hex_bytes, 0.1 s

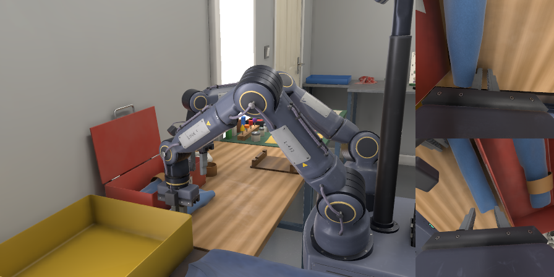R -48 444 1172, -1 100 0, -67 0 74, 43. L -99 541 991, 0 100 0, 89 0 -46, 11. Camera 560, -1 28 96, 100 4 0

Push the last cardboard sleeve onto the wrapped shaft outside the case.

78B84D7DE80C8028C3972800800800800800800E6C
